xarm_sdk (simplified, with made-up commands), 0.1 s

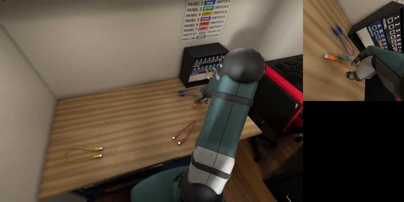R 521 -344 868, -7 -31 -95, 97 -23 1, 14, tips 16 27 125, 15 67 125, 7 44 74. Base. Head -15 49. Camera 15 153 1562, 64 -17 -75, -26 -97 0
arm.set_servo_cartesian([520.9, -343.5, 868.3, 179.6, 18.8, 76.5])
arm.set_gripper_position(121)
arm.move_thumb(15.5, 26.8, 124.6)
arm.move_index(15.3, 67.3, 125.3)
arm.move_middle(6.5, 43.6, 74.2)
base.move(0.0, 0.0, 0.0)
head.move(-14.8, 48.7)

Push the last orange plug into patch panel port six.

arm.set_servo_cartesian([526.0, -328.7, 858.8, 178.5, 24.4, 83.1])
arm.set_gripper_position(118)
arm.move_thumb(15.7, 26.8, 124.6)
arm.move_index(15.0, 66.9, 125.0)
arm.move_middle(6.5, 43.7, 74.3)
